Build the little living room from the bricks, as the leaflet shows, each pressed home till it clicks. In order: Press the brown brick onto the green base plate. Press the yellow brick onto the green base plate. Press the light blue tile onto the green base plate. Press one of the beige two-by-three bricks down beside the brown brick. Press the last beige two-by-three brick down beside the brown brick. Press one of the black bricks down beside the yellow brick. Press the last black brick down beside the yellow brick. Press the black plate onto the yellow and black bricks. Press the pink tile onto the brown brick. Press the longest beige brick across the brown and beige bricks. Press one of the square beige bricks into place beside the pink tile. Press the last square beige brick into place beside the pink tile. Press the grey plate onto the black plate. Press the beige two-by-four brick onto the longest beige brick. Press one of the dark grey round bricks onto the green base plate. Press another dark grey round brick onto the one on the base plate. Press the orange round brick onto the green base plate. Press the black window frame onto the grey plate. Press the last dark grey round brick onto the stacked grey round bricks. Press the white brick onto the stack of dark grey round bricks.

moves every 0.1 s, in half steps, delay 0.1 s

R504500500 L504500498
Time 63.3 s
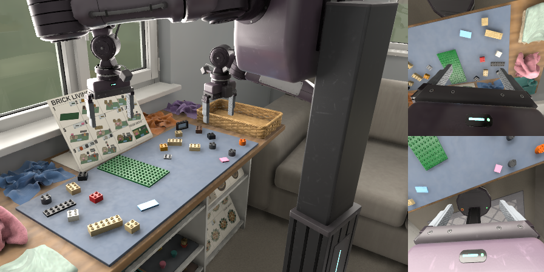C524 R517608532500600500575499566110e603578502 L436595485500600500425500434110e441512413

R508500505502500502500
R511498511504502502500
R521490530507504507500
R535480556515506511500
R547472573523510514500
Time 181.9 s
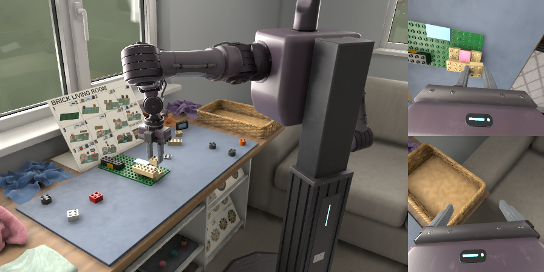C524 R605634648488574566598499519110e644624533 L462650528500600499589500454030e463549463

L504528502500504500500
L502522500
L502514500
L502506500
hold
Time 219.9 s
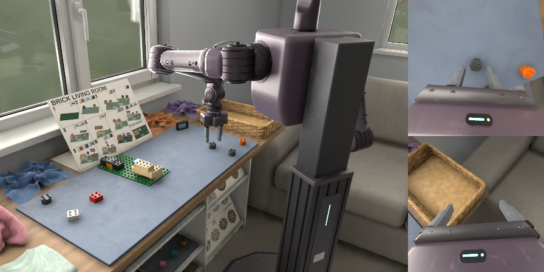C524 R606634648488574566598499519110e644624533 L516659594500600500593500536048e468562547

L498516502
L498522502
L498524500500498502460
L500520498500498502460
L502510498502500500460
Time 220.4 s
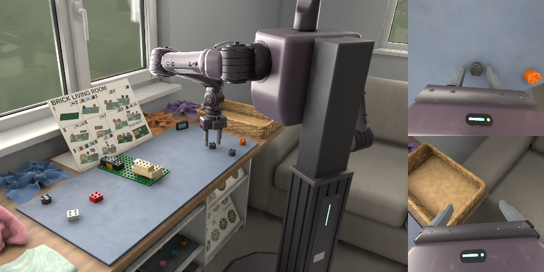C524 R606634648488574566598499519110e644625533 L515665595500600499593501537048e469565548

L500504498
L500500498500500500467
hold
hold
hold
hold
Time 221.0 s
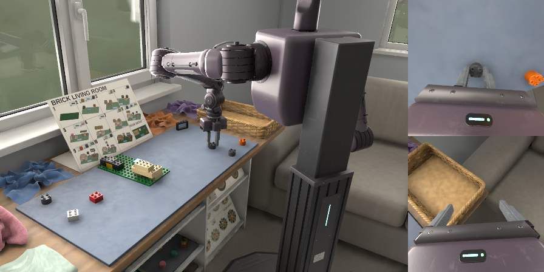C524 R606634648488574566598499519110e644624533 L515665595500600500593500537030e469565548

hold
L495492493
L485482487500496500500
L464462473500490500500
L442444456500486500500
L419438440500482498500e444458408
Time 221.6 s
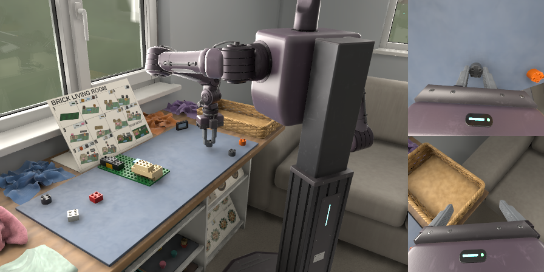C524 R606634649488574566598499519110e644624533 L508658589500600500590500543030e462560539

L402438429500478500500
L399448424500476500500
L397460424500476500500
L398478426498476500500
L399492424498474500500
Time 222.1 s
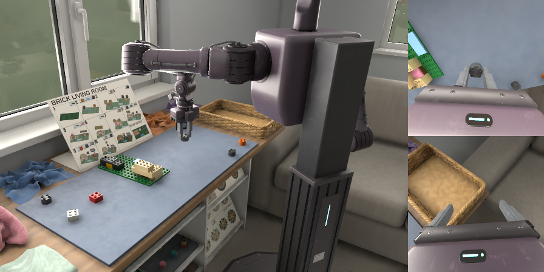C524 R605633648488574566598499519110e644624533 L480646569500600500578499562030e452554505

L398498426500474500500
L398498426500476502500
L399498424500476502500
L399498424500476500500
L402500427500476500500
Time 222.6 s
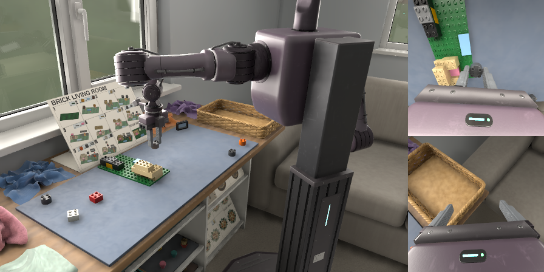C524 R605633648488574566598499519110e644624533 L451646548501600501561499579030e455554478

L410500433498478502500
L427506445498482502500
L446512459500486502500
L468526477500492502500
L487538489500496500500
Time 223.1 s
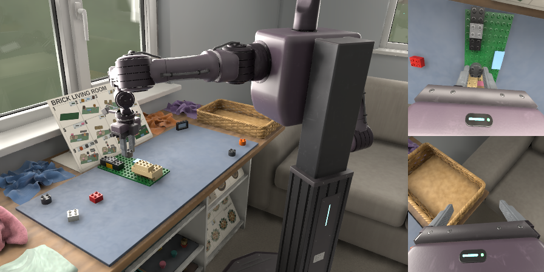C524 R605633648488574566598499519110e644624533 L433649535500600500549500587030e458555471

L498544496
L500544498
L502536500
L502526500
L504514500
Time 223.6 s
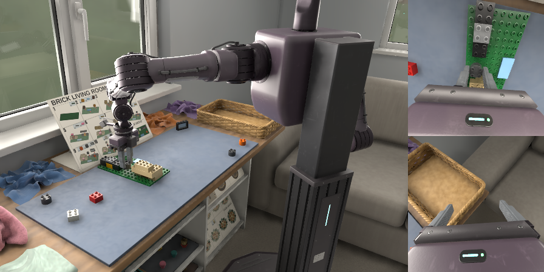C524 R605633648488574566598499519110e644624533 L432660535501600500548500588030e457556474

L504506498
hold
hold
L502498500
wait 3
L502498498
hold
hold
L504502500
L504506500500500502500
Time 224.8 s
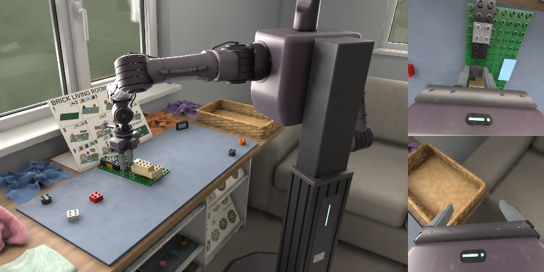C524 R605633648488574566598499519110e644624533 L433661535501600500548499588030e457556475

L504506500
L504504500
L500502500
L498500500
L498500498
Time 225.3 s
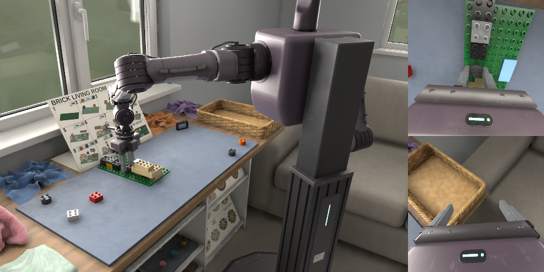C524 R605633648488574566598499519110e644624533 L433663535500600500548500588030e456556476

L502500496
L506500497
L508500497
L508500501
L504500504
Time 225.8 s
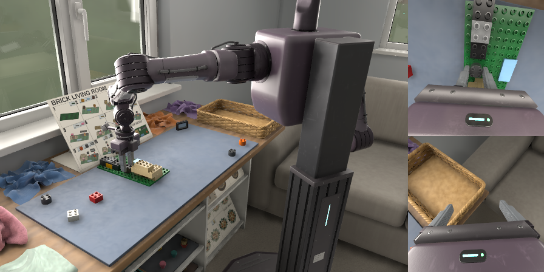C524 R605633648488574566598499519110e644624533 L433663535499600500548500588030e457556475

L502500502
L500504500
L500512498
L500518498
L500516498
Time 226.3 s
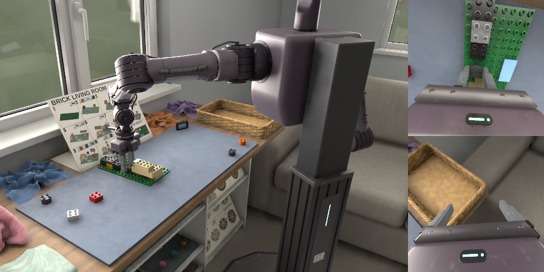C524 R606633648488574566598499519110e644624533 L433664535500600500548500588030e456556476

hold
hold
L502506498500500500515
L502498498500500500508
hold
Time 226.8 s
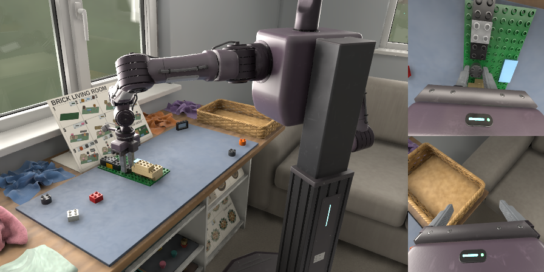C524 R605634648488574566598499519110e644625534 L433664535500600500548500588030e456556476

L502496498
hold
hold
hold
hold
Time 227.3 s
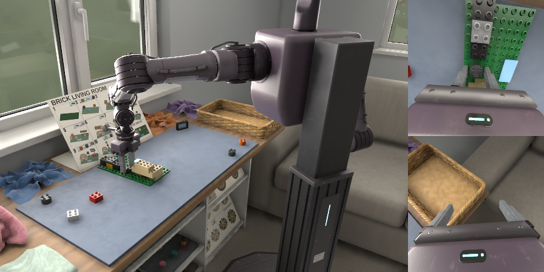C524 R605633648488574566598499519110e644624533 L433664535500600500548500588038e456556476

L502492500
L502480500
L504462500
L508448503500500500510
L519444516
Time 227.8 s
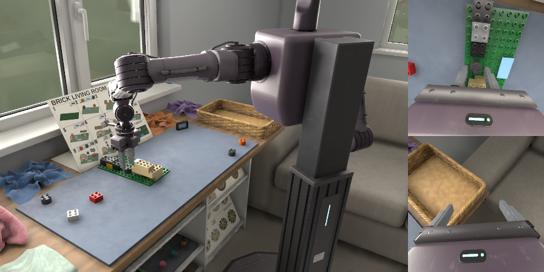C524 R605633648488574566598499519110e644624533 L434656535500600500548500588038e457555473

L533444531
L561456554
L585470574500498500500
L603484582
L613494581e478502582
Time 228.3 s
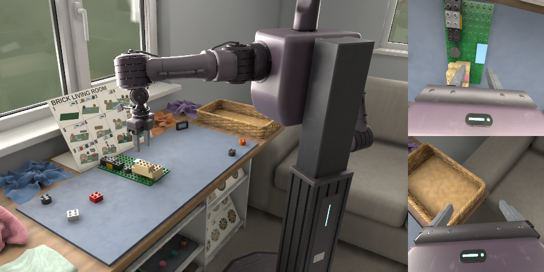C524 R605634648488574566598499519110e644624533 L451646552500600501547500588048e455555482

L620498574
L622498568500498500500
L627500558
L629500554e502490611
L630502546e513476622
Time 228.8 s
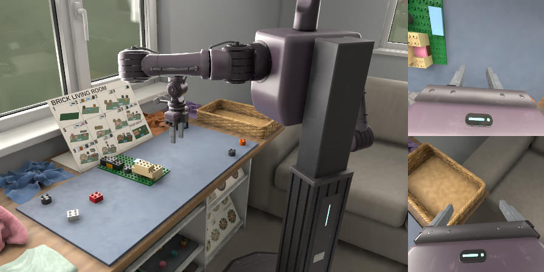C524 R605633648488574566598499519110e644624533 L485647570500600500547500588048e452556509

L629504538500498500500e524476625
L630518528e537492624
L628530522e549514617
L623540514500498498500e558532606
L614540509e560536590
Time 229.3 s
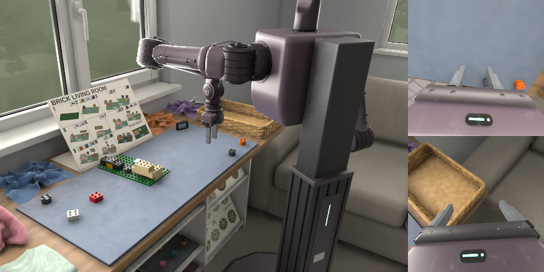C524 R606634648488574566598499519110e644625533 L520653578500600499545501589048e463556541

L592534503
L568526500502500500500
L538516500
L516506498
L504502496
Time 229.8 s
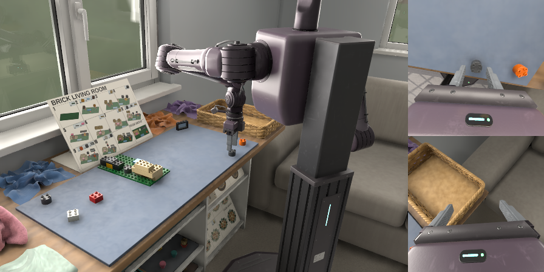C524 R606634648488574566598499519110e644624533 L536660578499600500545500589048e473562553

hold
hold
hold
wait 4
L498508498500502500500
L498516498500504500500
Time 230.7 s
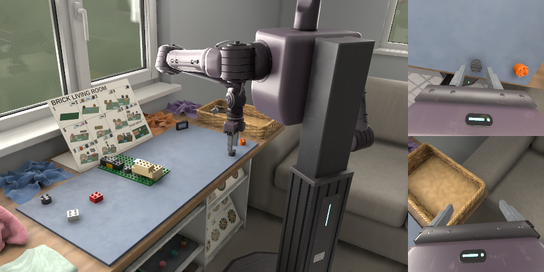C524 R606634648488574566598499519110e644624533 L536660578500600500545500589048e473563553

L498522498
L500524498500502500460
L500518498500500500460
L500508498500500500460
L500502498
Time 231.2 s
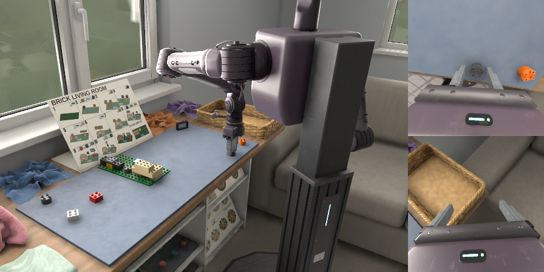C524 R606634648488574566598499519110e644624533 L536665578500600500547500588040e474566553

L500500498500500500467
hold
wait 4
L494490499
L484478499
L458456498
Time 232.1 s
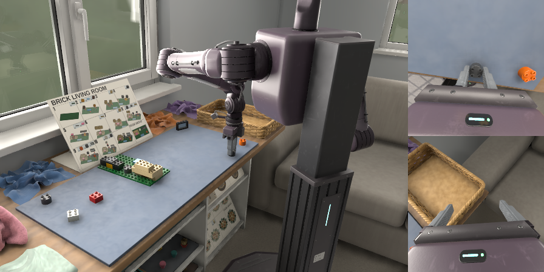C524 R606634648488574566598499519110e644624533 L535664579500600500547500588030e473564552

L430436495
L402426493
Re502502504 L383426487e437442400
L375432480e444434390
L374442472500500500500e457444383
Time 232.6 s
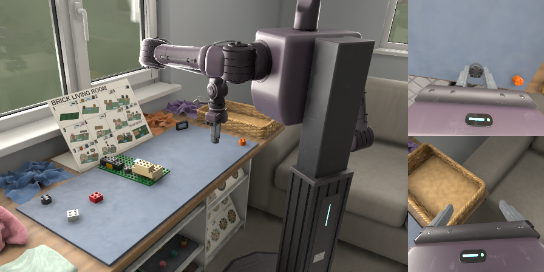C524 R605634648488574566598499519110e644624533 L510647577500600500547500588030e457549529

L373460466e469470383
L373480460e478496387
L374494452e488508394
L375498444
L378500434
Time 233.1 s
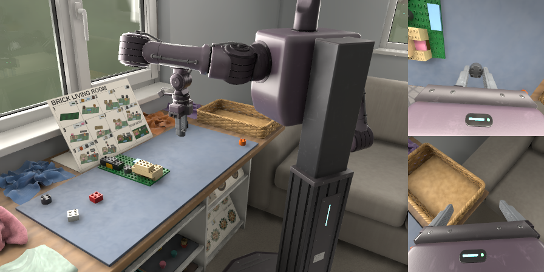C524 R605633648488574566598499519110e644624533 L475639566501600500547499588030e452547497

L382502429500502500500
L387508423
L393518420
L407532421
L424542429
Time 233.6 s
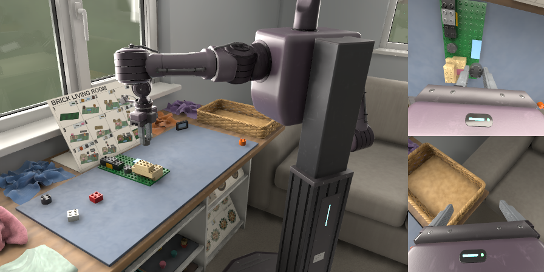C524 R605633648488574566598499519110e644624533 L443643545501600501548499588030e457553475

L447546449
L469546467
L487538485
L498528496500500502500
L502516500
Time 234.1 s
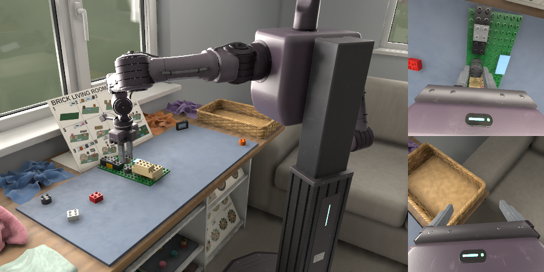C524 R605633648488574566598499519110e644624533 L433655535501600500548500588030e457555473

L502506500
hold
hold
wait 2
L504498500
L506498501
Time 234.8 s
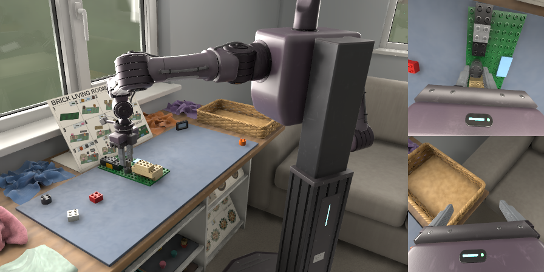C524 R605634648488574566598499519110e644624533 L433657535500600500548500588030e457555474

hold
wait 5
L502500500
L502504500
L502508500
L502506498
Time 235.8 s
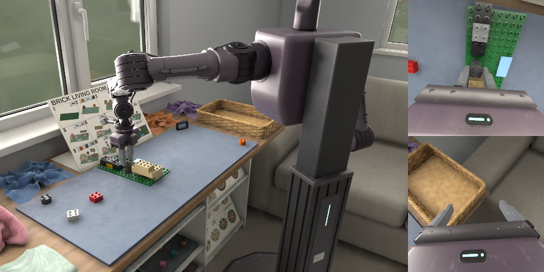C524 R605633648488574566598499519110e644624533 L433658535500600500548500588030e457555474

L500502496
hold
L504498496
L508498499
L506498503
